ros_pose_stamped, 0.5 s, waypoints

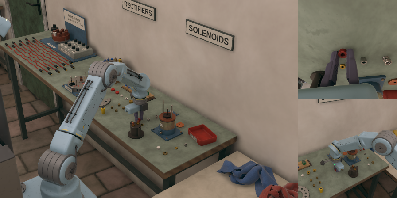R 622 255 15, -1 0 -100, 100 0 -1, 17. Camera -399 -1164 1080, 53 70 -48, 79 -61 -1
pose: {position: {x: 0.6221, y: 0.2548, z: 0.0146}, orientation: {x: -0.706, y: -0.708, z: 0.003, w: 0.002}}
gripper: {position: 0.0170}

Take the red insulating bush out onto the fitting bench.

pose: {position: {x: 0.6227, y: 0.2547, z: 0.0136}, orientation: {x: -0.706, y: -0.708, z: 0.002, w: 0.002}}
gripper: {position: 0.0480}
